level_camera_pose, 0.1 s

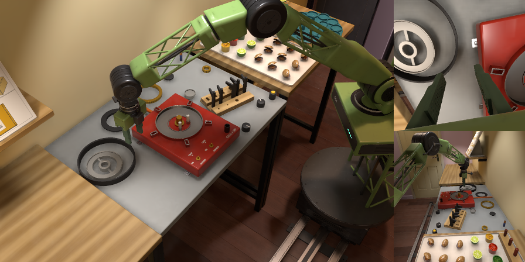R -213 1084 1005, 1 100 0, 56 0 83, 51. Base. Camera 1998, 0 72 69, 100 0 0
R447771501501600500556500583051 B500500500

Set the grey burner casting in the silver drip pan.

R436776494500600500564500577051
